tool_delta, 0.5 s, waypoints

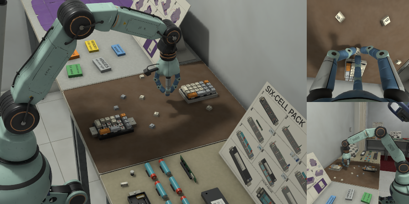R 61 1142 1571, 1 100 -1, -3 1 100, 14, tips 0 -14 146, 14 8 146, -13 8 146. Base. Camera 1199, 0 61 80, 100 -1 0

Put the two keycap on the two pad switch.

R564459494500500586486t500503499i494498497m506497497 B500500500
